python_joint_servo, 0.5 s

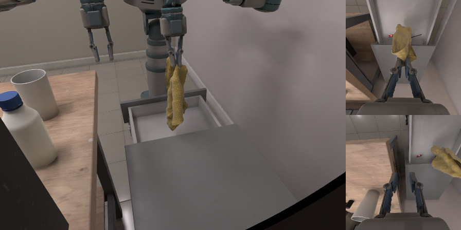R joints 100 69 -77 137 90 -96 71, 387 -263 873, 15 -1 -99, 5 100 0, 30. L joints 95 12 -82 111 75 -100 93, 433 -46 837, 21 -1 -98, 5 100 0, 7. Torso joints 211. Camera 1078 -239 1139, -76 21 -61, 29 96 -3
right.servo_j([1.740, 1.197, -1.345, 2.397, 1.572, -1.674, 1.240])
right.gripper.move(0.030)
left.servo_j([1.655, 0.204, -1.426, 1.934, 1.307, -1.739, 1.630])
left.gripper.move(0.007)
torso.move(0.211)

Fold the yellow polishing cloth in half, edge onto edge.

left.servo_j([1.701, 0.093, -1.422, 1.595, 1.230, -1.670, 1.407])
left.gripper.move(0.005)
